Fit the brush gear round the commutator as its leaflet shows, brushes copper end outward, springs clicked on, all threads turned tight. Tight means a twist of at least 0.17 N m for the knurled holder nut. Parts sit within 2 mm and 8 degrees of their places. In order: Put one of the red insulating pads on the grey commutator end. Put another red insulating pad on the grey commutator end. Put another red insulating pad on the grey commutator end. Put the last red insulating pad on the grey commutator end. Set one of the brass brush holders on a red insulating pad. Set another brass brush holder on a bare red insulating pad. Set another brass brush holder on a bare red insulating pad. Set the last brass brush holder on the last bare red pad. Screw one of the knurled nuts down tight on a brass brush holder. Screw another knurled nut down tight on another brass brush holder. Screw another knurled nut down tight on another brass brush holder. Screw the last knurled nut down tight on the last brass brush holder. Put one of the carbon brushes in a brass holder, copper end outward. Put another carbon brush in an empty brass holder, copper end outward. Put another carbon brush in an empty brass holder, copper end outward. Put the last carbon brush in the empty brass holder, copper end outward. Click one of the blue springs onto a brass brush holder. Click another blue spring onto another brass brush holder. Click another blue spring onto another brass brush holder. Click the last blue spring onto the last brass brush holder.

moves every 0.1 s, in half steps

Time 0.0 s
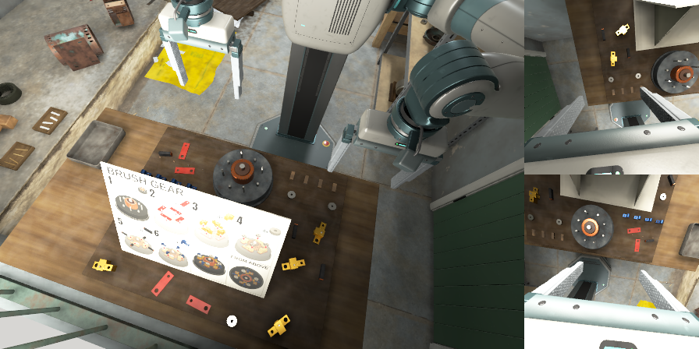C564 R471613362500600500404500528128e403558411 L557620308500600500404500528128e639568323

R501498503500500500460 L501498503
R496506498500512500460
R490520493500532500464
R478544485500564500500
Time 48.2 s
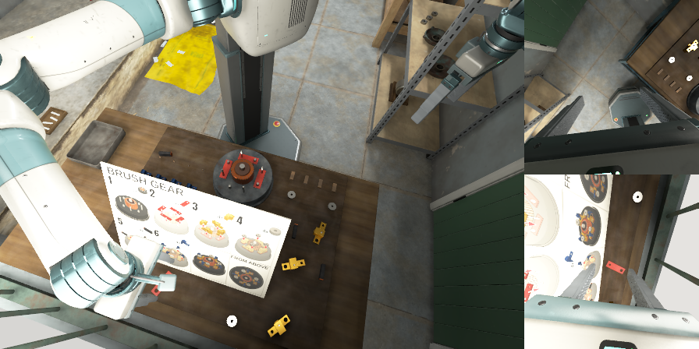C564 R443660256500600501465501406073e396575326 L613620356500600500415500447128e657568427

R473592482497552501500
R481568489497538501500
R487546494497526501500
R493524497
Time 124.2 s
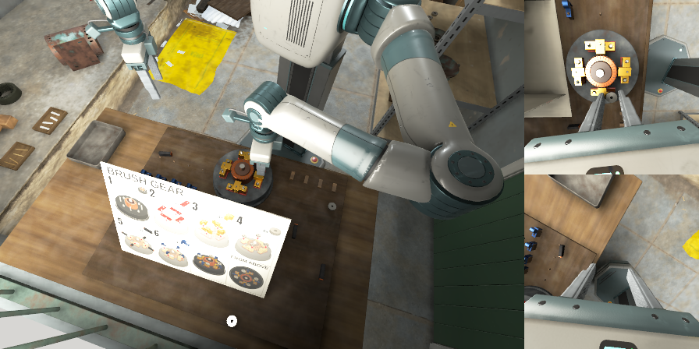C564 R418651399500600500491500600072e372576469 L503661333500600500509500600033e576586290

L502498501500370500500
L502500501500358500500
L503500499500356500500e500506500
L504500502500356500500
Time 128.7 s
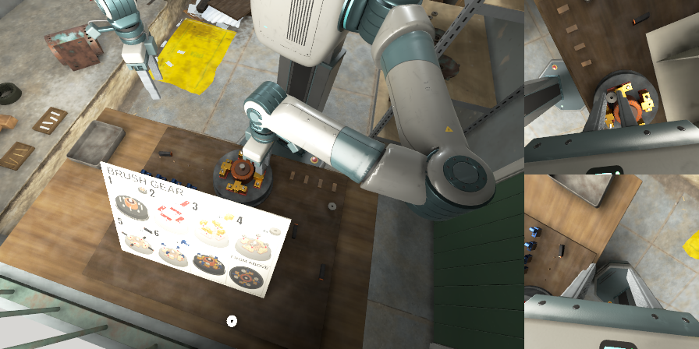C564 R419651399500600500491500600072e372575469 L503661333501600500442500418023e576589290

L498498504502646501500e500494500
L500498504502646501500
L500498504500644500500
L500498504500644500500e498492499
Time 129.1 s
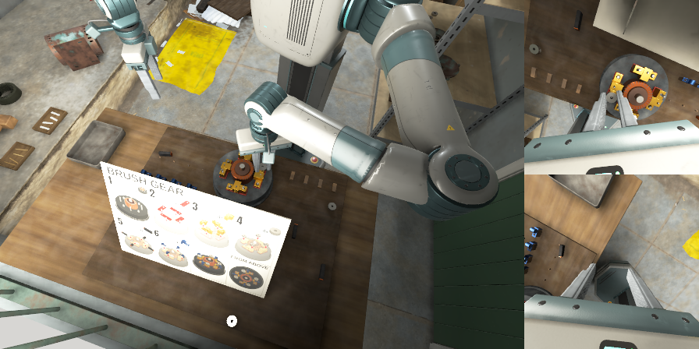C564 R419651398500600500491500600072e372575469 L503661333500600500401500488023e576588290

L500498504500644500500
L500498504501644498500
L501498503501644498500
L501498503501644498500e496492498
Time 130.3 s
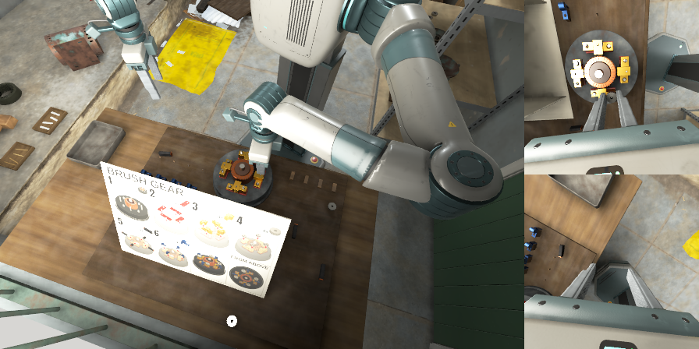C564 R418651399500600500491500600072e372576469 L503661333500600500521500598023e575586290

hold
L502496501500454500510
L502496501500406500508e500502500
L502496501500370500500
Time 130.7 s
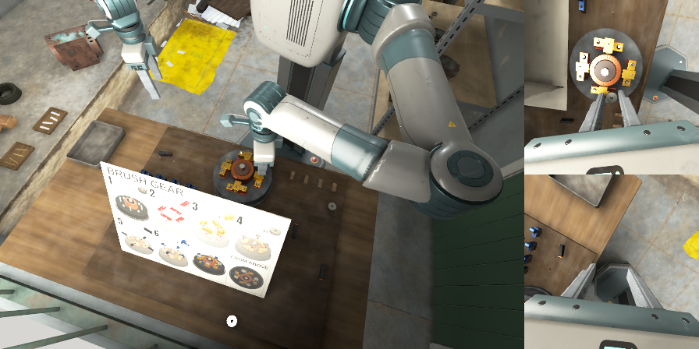C564 R418651399500600500491500600072e372575469 L503661333500600500490500600031e575586290

L504500502500360500500
L504500502500358500500e500506500
L504500502500356500500
L502500501500356500500
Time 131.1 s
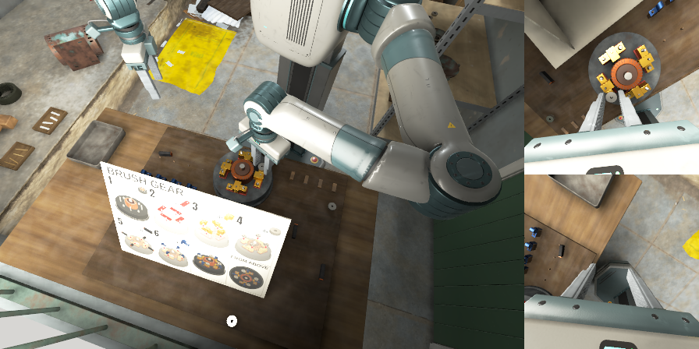C564 R418651399500600500491500600072e372575469 L503661333500600500420500560031e576586290

L502500501500356500500
L502498501499356502500e500504500
L502498501499356502500
L502498501499356502500
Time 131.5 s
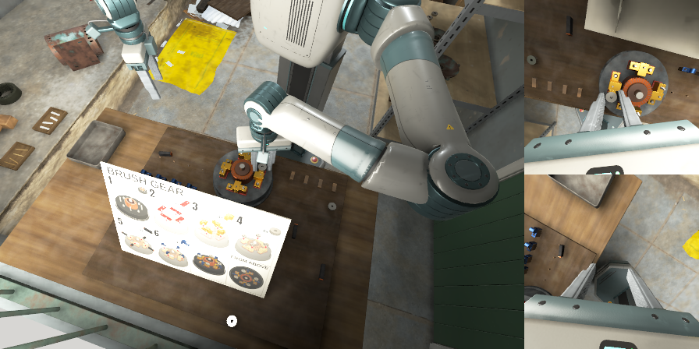C564 R418651399500600500491500600072e372576469 L503661333500600500400500492031e576588290

L502498501500356500500
L502498501500356500500e497508501
L501498503500356500500
L501498503500356500500e501502498
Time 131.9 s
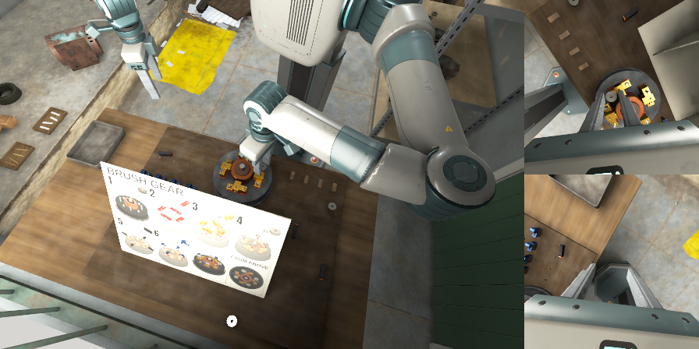C564 R418650399500600500491500600072e372575469 L503661333500600500448500415031e576589290

L504500502499356502500
L502498501499356502500
L502496501500356500500
L502498501500356500500e500508500
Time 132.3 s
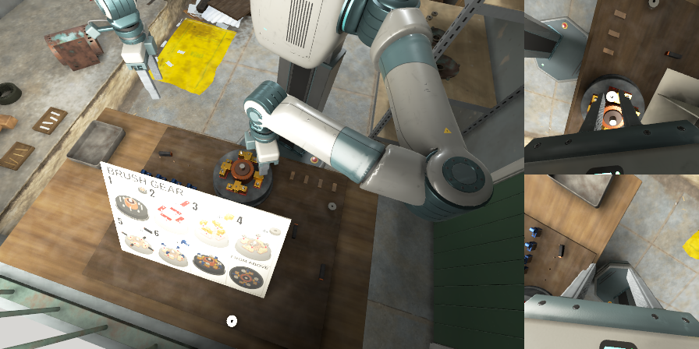C564 R418651399500600500491500600072e372576469 L503661333500600500518500402031e576590290

L502500501500356500500
L502500501500356500500
L502500501500356500500e500504500
L502500501500356500500
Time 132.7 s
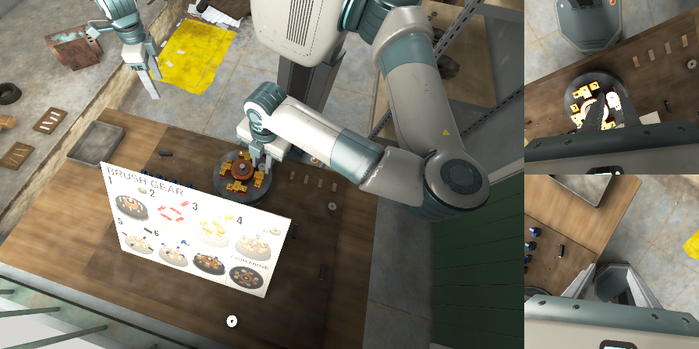C564 R418651399500600500491500600072e372575469 L503661333500600500585500448031e576591290

L502498501497356501500
L503498504498356499500
L502498501500364500500
L502498501500402500500
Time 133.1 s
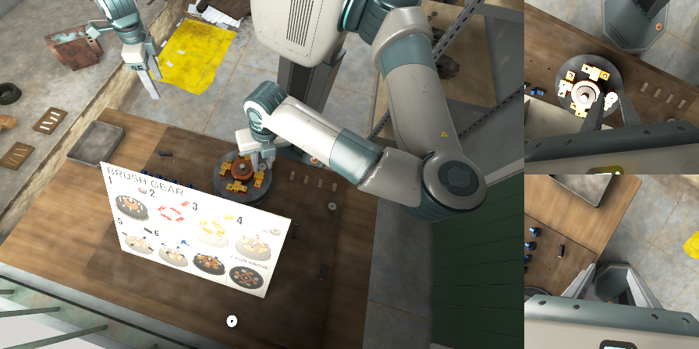C564 R418651399500600500491500600072e372576469 L503661333500600500593500535031e576593290

Le500500500
hold
hold
hold
L502500501500500500500
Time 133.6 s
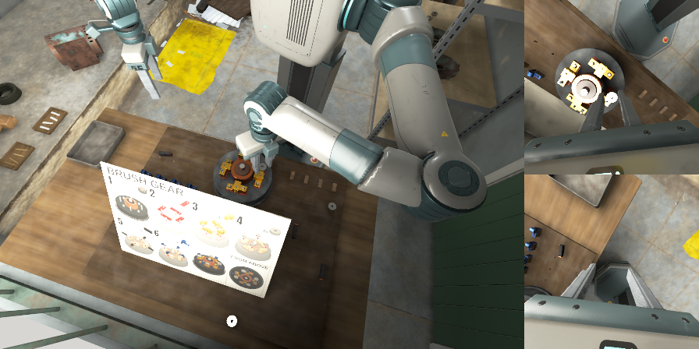C564 R418651399500600500491500600072e372575469 L503661333500600500587500548031e576593290

L502500501500524500469
L502500501500568500500
L502498501500610500500e498492499
L502498501500634500500
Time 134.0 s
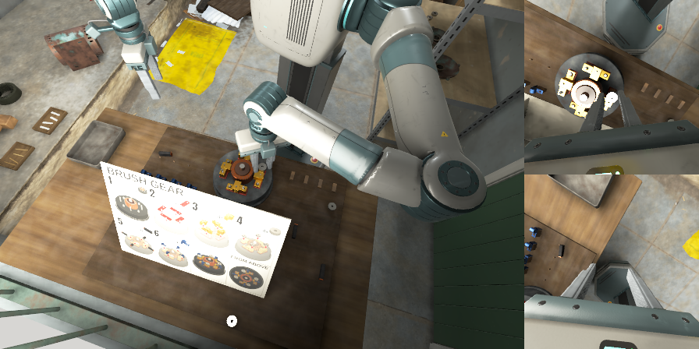C564 R418651399500600500491500600072e372575469 L503661333500600500598500520031e576593290

L502498501500642500500
L504498502500644500500e500492500
L501498503500644500500
L501498503500644500500
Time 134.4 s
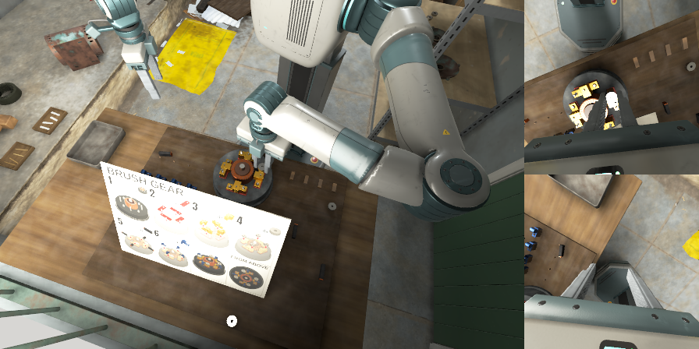C564 R419650399500600500491500600072e372575469 L503661333501600500587499450024e576591290

L501498503502644501500
L501498503502644501500e499494502
L501498503500644500500
L501498503500644500500
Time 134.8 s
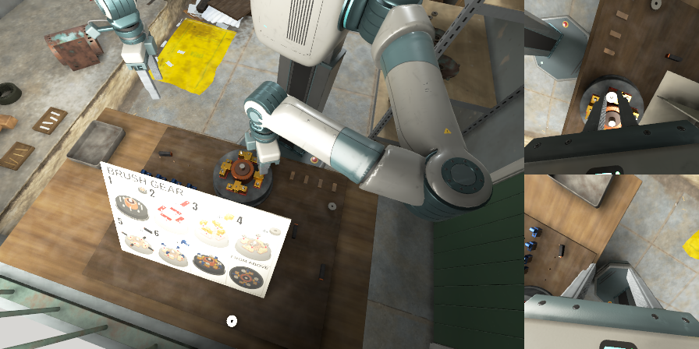C564 R419650398500600500491500600072e372575469 L503661333500600499521499402024e576590290

L501498503500644500500e498490499
L501498503500644500500
L501498503501644498500
L501498503501644498500e501492498
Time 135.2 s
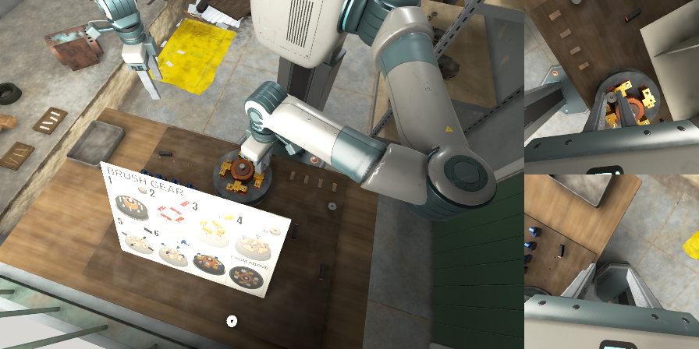C564 R419651399500600500491500600072e372576469 L503661333500600499442499419024e576589290

L501498503501644498500
L501498503501644498500
L501496503501644498500
L501496503501644498500e498492499
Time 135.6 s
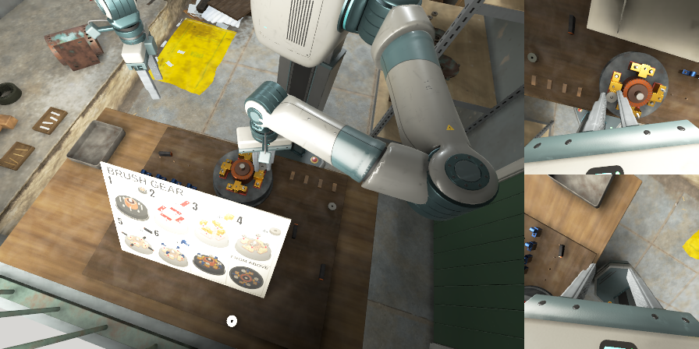C564 R419651399500600500491500600072e372576469 L503661333500600499400500499024e576588290

L501496503501644498500
L501496503501644498500
L501496503501644498500e496492500
L501496503501644498500
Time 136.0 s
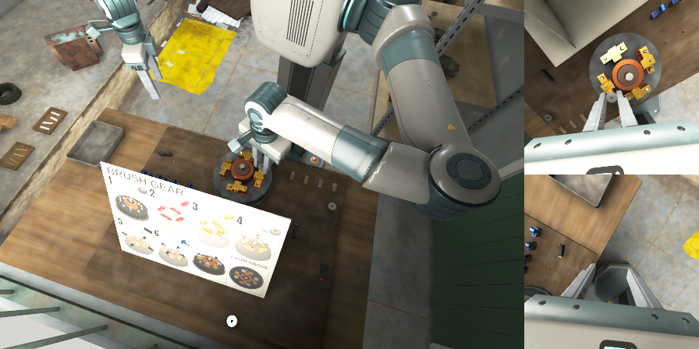C564 R419651398500600500491500600072e372575469 L503661333500600500432500573024e576587290

L501496503500644500500
L501496503500644500500e497494501
L501496503500620500500
L501496503500576500500
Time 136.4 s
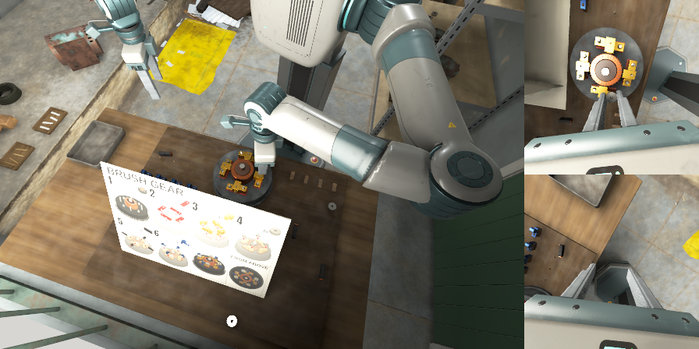C564 R419651399500600500491500600072e372576469 L503661333500600500506500600024e576586290

hold
hold
hold
hold
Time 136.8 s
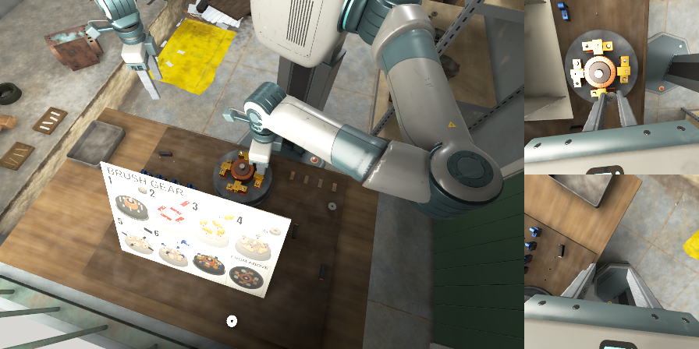C564 R419651398500600500491500600072e372576469 L503661333500600500521500598024e575586290

L501496503500454500510
L501496503499406502507e500500500
L502498501500370500500
L502500501500360500500
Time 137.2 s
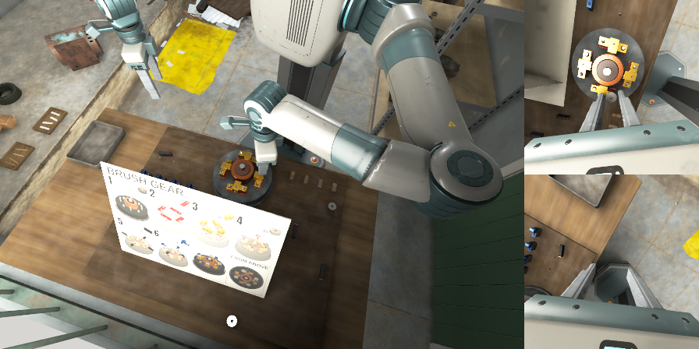C564 R418651399500600500491500600072e372575469 L503661333500600500480500598031e575586290

L503500499500358500500e498506499
L502500501500356500500
L504498502500356500500
L504498502500356500500
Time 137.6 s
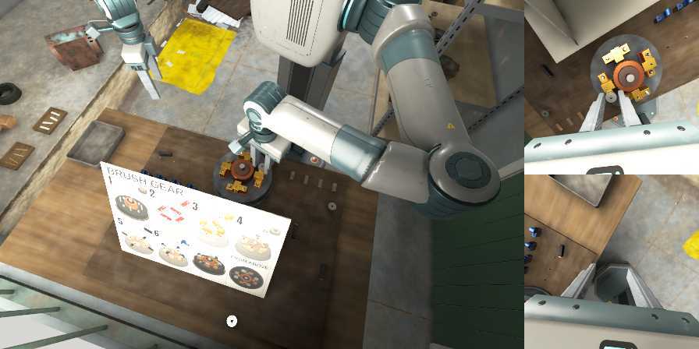C564 R418651399500600500491500600072e372575469 L503661333500600500414500552031e575587290

L504498502500356500500e500504500
L502498501499356502500
L502498501499356502500
L502498501499356502500
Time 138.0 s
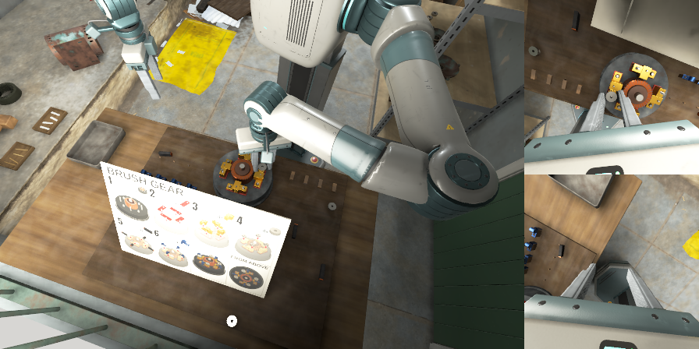C564 R418651399500600500491500600072e372576469 L503661333500600500404500471031e576588290

L502500501500356500500e500508500
L502500501500356500500
L502498501500356500500
L502500501500356500500e497506501
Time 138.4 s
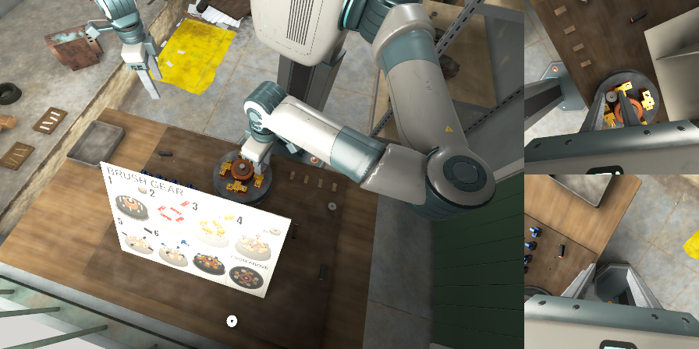C564 R418650399500600500491500600072e372575469 L503661333500600500448500415031e576589290

L502498501499356502500
L502498501499356502500
L502498501499356502500
L502498501500356500500e497508501
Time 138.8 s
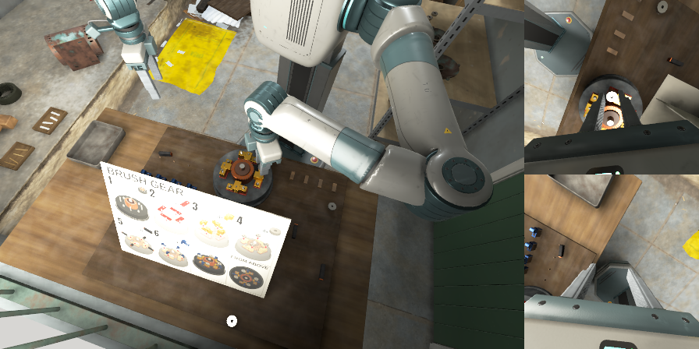C564 R418651399500600500491500600072e372575469 L503661333500600500528500404031e576591290

L502498501500356500500
L501498503500356500500
L501500503500356500500e497508501
L502500501500356500500
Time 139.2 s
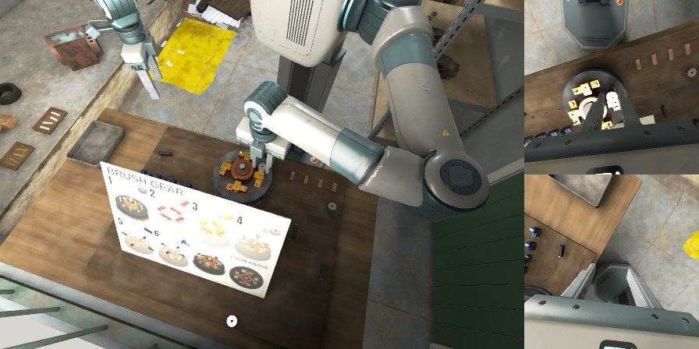C564 R418651399500600500491500600072e372575469 L503661333500600500594500466031e576592290

L502498501500356500500e500504500
L502498501500364500500
L502498501500402500500
hold
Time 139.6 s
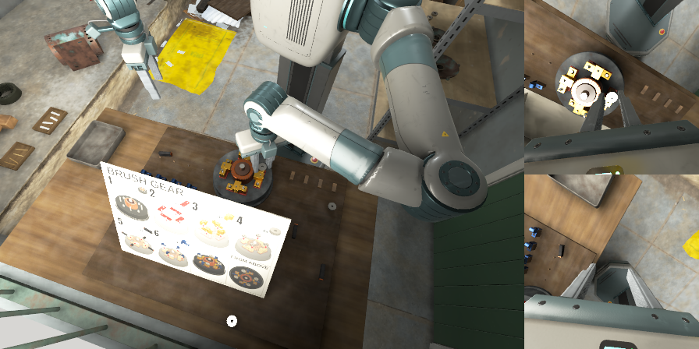C564 R418651399500600500491500600072e372575469 L503661333500600500591500541031e576593290

L502498501498480499500
hold
hold
hold
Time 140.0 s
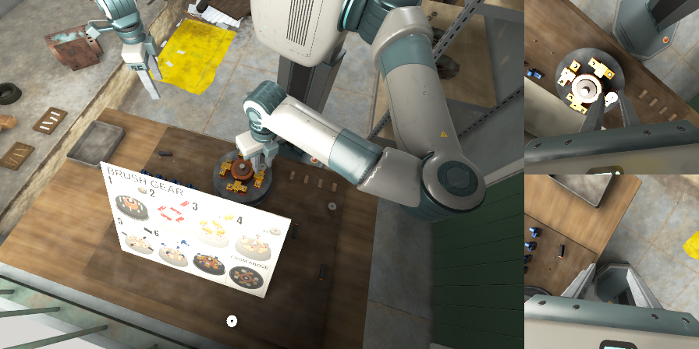C564 R418651399500600500491500600072e372575469 L503661333500600500587500549031e576593290

hold
L504500502502548501469
L504500502502594501500e502496501
L502500501500630500500
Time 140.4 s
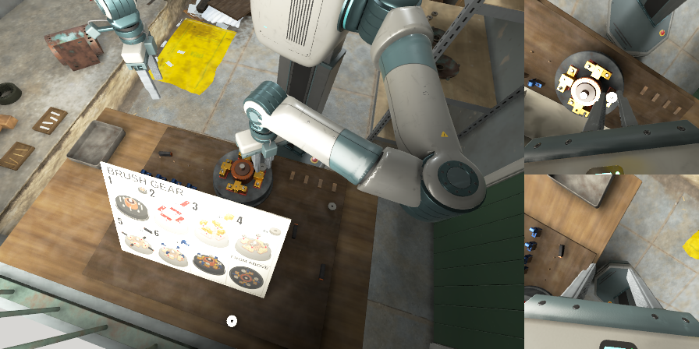C564 R418651399500600500491500600072e372575469 L503661333500600500596500529024e576593290

L502500501500640500500
L500498500500642500500e498492499
L500498500500644500500
L500498500500644500500e501488498
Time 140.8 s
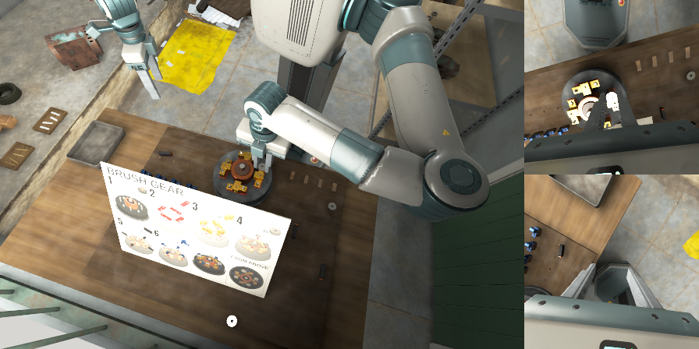C564 R419651399500600500491500600072e372575469 L503661333501600500587499451024e576591290

L500498500500644500500
L500498500500644500500
L499498502500644500500e498494499
L499498502502644501500
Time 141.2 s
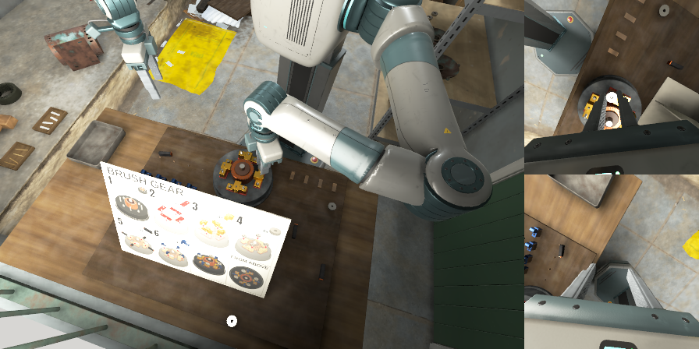C564 R419651399500600500491500600072e372575469 L504661333501600500522500402024e576590290

L499498502502644501500e500492500
L499498502502644501500
L499498502502644501500
L498498504502644501500e500494500
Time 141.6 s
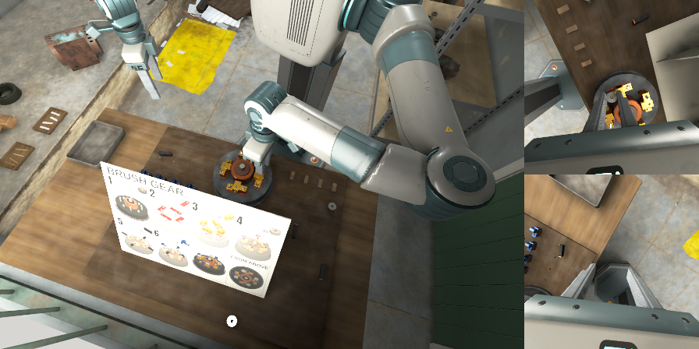C564 R419651399500600500491500600072e372575469 L503661333500600499442500418024e576589290

L498498504502644501500
L500498504500646500500
L500498504501646498500e499490497
L500498504501644498500
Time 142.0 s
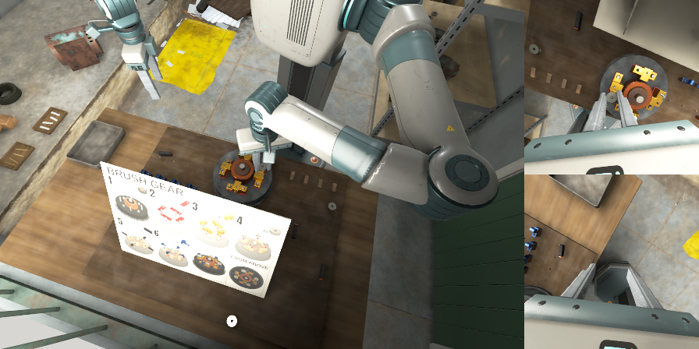C564 R419651398500600500491500600072e372575469 L503661333500600499401500488024e576588290

L500498504501644498500
L500498504501644498500e496494500
L500498504501644498500
L503498504501644498500
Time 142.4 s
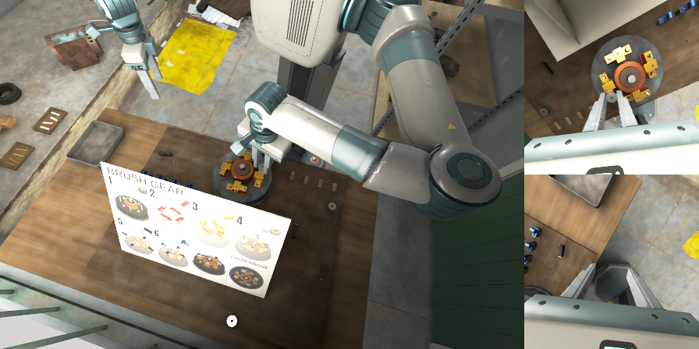C564 R419650398500600500491500600072e372576469 L503661333500600500425500566024e576587290

L503498504500644500500e497494501
L503498504500644500500
L503498504500638500500
L503498504500598500500
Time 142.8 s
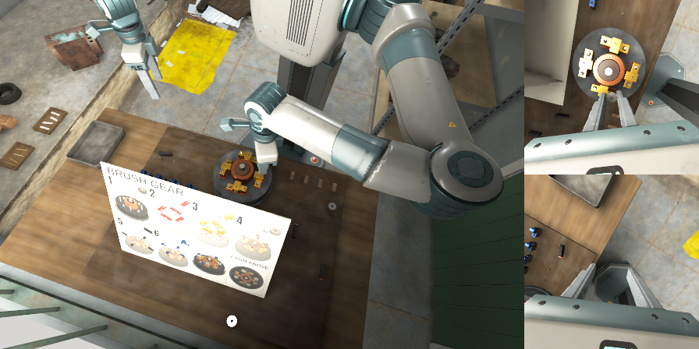C564 R418651399500600500491500600072e372575469 L503661333500600500497500600024e576586290

L503498504500554500500
hold
hold
hold
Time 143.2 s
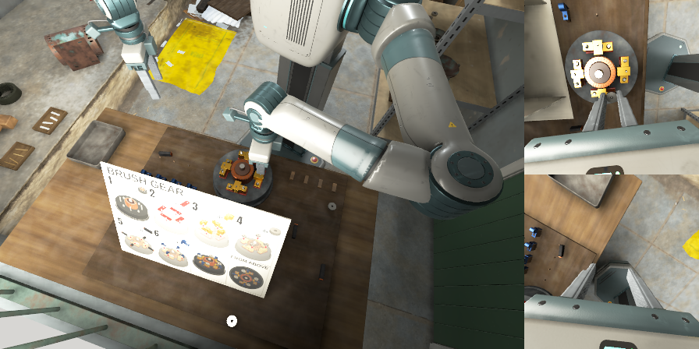C564 R418651399500600500491500600072e372575469 L503661333500600500521500598024e576586290

hold
L504498502500452500510e500496500
L504498502500406500507
L504498502500370500500
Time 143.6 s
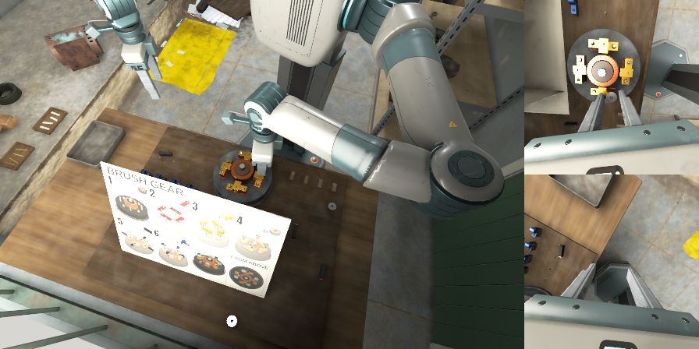C564 R418651399500600500491500600072e372575469 L503661333500600500500500600031e576585290

L502498501500360500500
L500498500500356500500e498506499
L500498500500356500500
L502498501500356500500
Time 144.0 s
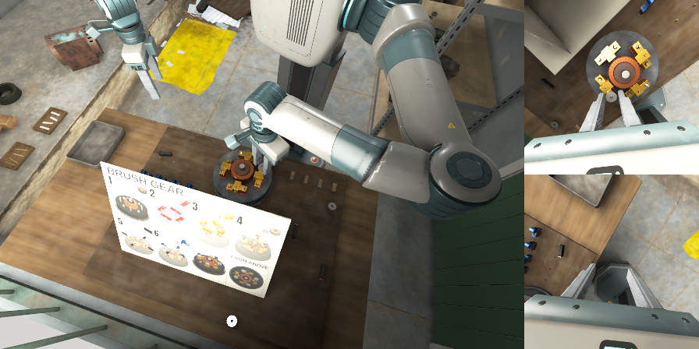C564 R419651399500600500491500600072e372575469 L503661333500600500434500576031e576587290

L502498501500356500500e500506500
L504500502500356500500
L502498501500356500500
L502500501499356502500e500504500
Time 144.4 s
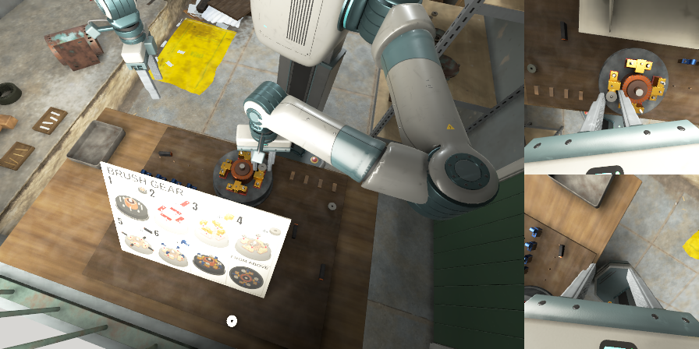C564 R419651399500600500491500600072e372575469 L503661333500600500400500492031e576588290

L502498501499356502500
L502498501500358500500
L502496501500358500500
L502498501500356500500
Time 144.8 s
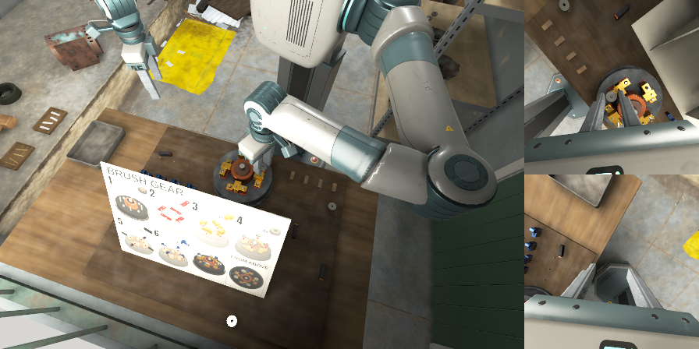C564 R418651399500600500491500600072e372576469 L503661333500600500431500428031e576589290

L502500501499356502500e499508502
L502500501499356502500
L502500501500356500500e500502500
L504500502500356500500
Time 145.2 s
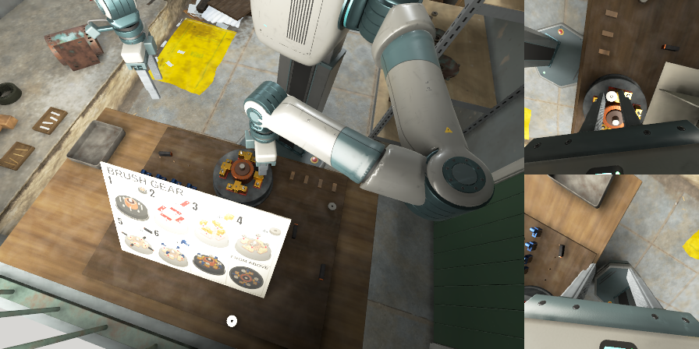C564 R419651399500600500491500600072e372575469 L503661333500600500518500402031e576590290

L502498501500356500500
L502496501499356502500
L501498503500356500500e497510501
L501500503500356500500
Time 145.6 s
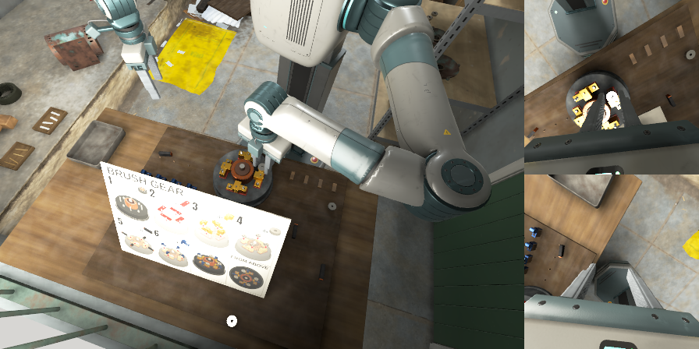C564 R418651399500600500491500600072e372575469 L503661333500600500579500439031e576591290

L502498501500364500500
L502498501500404500500e497502501
L502498501498448499500
hold
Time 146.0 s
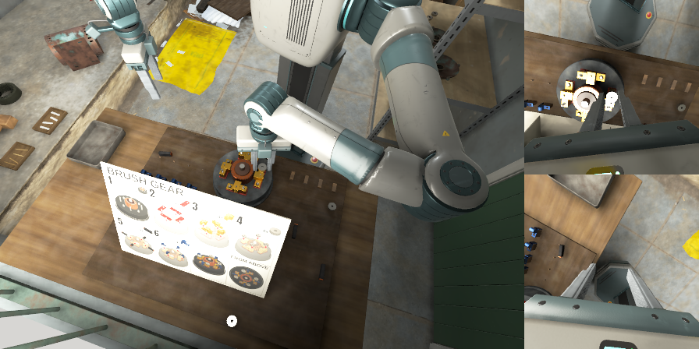C564 R418651399500600500491500600072e372575469 L503661333500600500600500504031e576592290

hold
hold
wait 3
L504500500
hold
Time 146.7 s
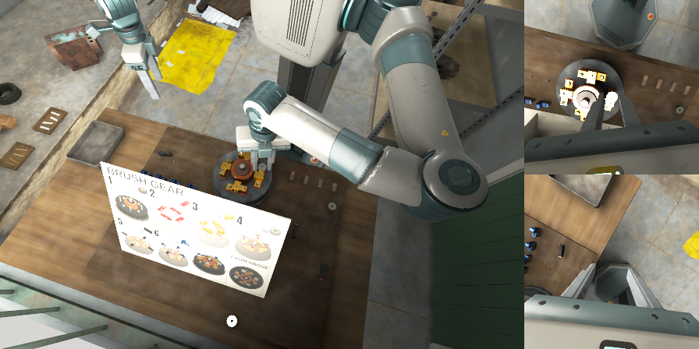C564 R418651399500600500491500600072e372575469 L503661333501600500600500508031e576592290

hold
hold
hold
L502498501500542500469
